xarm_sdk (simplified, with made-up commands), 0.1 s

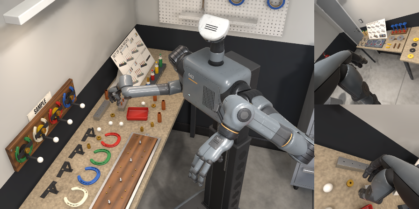R 238 -607 985, -1 -1 -100, 9 -100 1, 28, tips 17 24 123, 26 69 124, 6 69 125, -13 40 66. L 469 385 1430, 0 0 -100, -100 0 0, 96, tips 17 13 122, 29 -106 123, 6 -107 125, -18 -107 121. Base. Camera 1049 913 2318, -46 -63 -63, -79 61 -3
right.set_servo_cartesian([238.5, -607.2, 984.9, 179.6, 0.3, 5.3])
right.set_gripper_position(248)
right.move_thumb(17.1, 24.4, 123.1)
right.move_index(25.5, 69.0, 124.2)
right.move_middle(5.6, 68.9, 124.5)
right.move_ring(-13.1, 40.3, 66.4)
left.set_servo_cartesian([468.8, 384.6, 1430.4, -179.9, -0.2, -90.0])
left.set_gripper_position(850)
left.move_thumb(16.9, 12.7, 121.9)
left.move_index(29.1, -106.0, 123.5)
left.move_middle(5.6, -106.9, 124.6)
left.move_ring(-18.0, -107.0, 121.0)
base.move(0.0, 0.0, 0.0)

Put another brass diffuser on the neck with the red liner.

right.set_servo_cartesian([239.1, -608.6, 983.5, 179.7, 0.4, 5.3])
right.set_gripper_position(249)
right.move_thumb(17.2, 24.4, 123.1)
right.move_middle(5.6, 68.1, 124.5)
right.move_ring(-13.3, 40.1, 66.1)
left.set_servo_cartesian([470.7, 382.4, 1430.3, -180.0, 0.0, -90.0])
base.move(-22.0, -0.8, 4.9)
